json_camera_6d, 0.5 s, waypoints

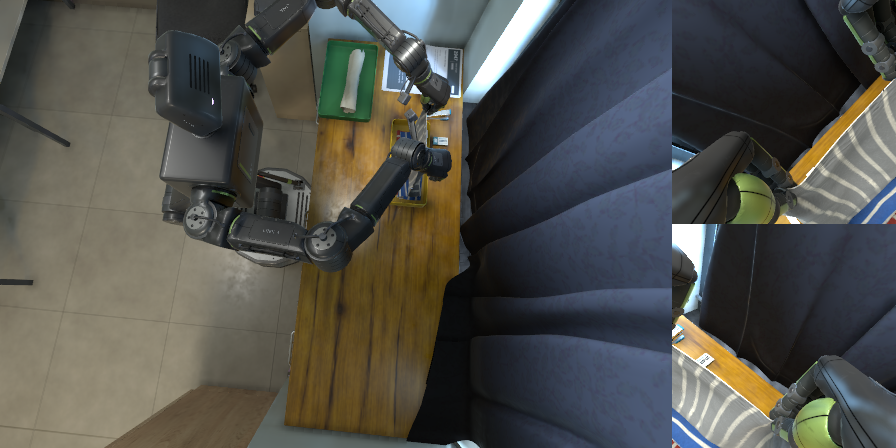R 273 -174 987, -1 6 100, 100 -5 1, 0, tips 14 42 124, 21 49 125, 3 52 127, -12 47 122, -27 49 109. L 285 -352 1031, 2 16 99, -96 -28 7, 0, tips 14 -43 124, 21 -52 126, 4 -49 124, -13 -46 122, -28 -49 110. Base. Camera 1922, 0 -20 -98
{"right": {"position": [0.273, -0.174, 0.987], "rotation": [-0.051, -0.997, 0.062, 0.999, -0.050, 0.012], "gripper": 0.000, "thumb": [0.014, 0.042, 0.124], "index": [0.021, 0.049, 0.125], "middle": [0.003, 0.052, 0.127], "ring": [-0.012, 0.047, 0.122], "little": [-0.027, 0.049, 0.109]}, "left": {"position": [0.285, -0.352, 1.031], "rotation": [-0.283, 0.948, -0.146, -0.959, -0.276, 0.066], "gripper": 0.000, "thumb": [0.014, -0.043, 0.124], "index": [0.021, -0.052, 0.126], "middle": [0.004, -0.049, 0.124], "ring": [-0.013, -0.046, 0.122], "little": [-0.028, -0.049, 0.110]}, "base": [0.000, 0.000, 0.000]}

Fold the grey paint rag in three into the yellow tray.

{"right": {"position": [0.252, -0.171, 1.008], "rotation": [-0.052, -0.997, 0.062, 0.999, -0.051, 0.014], "gripper": 0.000, "thumb": [0.017, 0.063, 0.114], "index": [0.020, 0.036, 0.119], "middle": [0.005, 0.043, 0.122], "ring": [-0.012, 0.048, 0.122], "little": [-0.027, 0.049, 0.109]}, "left": {"position": [0.265, -0.350, 1.051], "rotation": [-0.283, 0.948, -0.145, -0.959, -0.276, 0.065], "gripper": 0.000, "thumb": [0.018, -0.065, 0.115], "index": [0.019, -0.037, 0.120], "middle": [0.005, -0.044, 0.123], "ring": [-0.013, -0.046, 0.122], "little": [-0.028, -0.049, 0.110]}, "base": [0.000, 0.000, 0.000]}
